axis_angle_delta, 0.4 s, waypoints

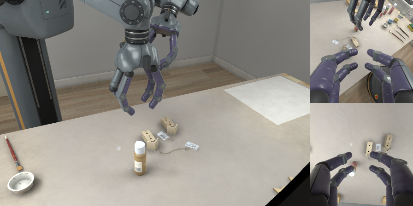R 621 -305 165, 0 0 -100, 61 79 -1, 47, tips 22 -34 176, 22 33 176, -22 33 176, -22 -33 176. L 597 -100 207, 0 -69 -73, -97 -18 17, 24, tips 22 24 175, 22 -19 174, -22 -19 174, -22 19 174. Camera 863 -843 525, -29 80 -52, 94 35 2

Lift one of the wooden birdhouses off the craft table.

right position: 1.8 4.0 -7.9; rotation: 0.02 -0.02 -1.00 6.9; gripper: 4.8; thumb: 0.0 0.0 0.0; index: 0.0 0.1 0.0; middle: 0.0 0.1 0.0; ring: 0.0 -0.1 0.0
left position: -0.5 -2.2 -2.1; rotation: -0.45 -0.33 -0.83 26.9; gripper: 2.9; thumb: 0.0 0.1 0.1; index: 0.0 -0.5 0.2; middle: 0.0 -0.5 0.2; ring: 0.0 0.5 0.2
